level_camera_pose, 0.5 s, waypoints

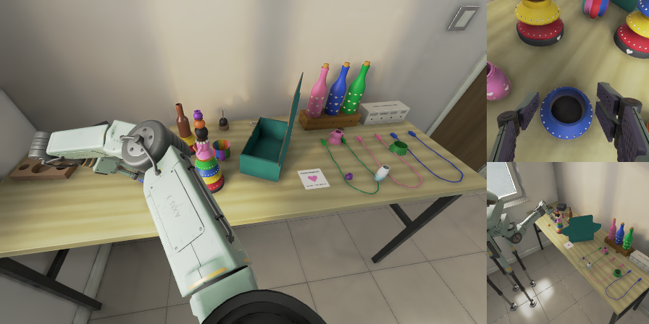R -346 504 497, 62 68 39, 58 -6 -82, 72. Base. Camera 547, 0 69 72, 100 0 0
R413626374562568539558494418072 B500500500

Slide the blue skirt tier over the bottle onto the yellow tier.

R413626374562568539558494419043
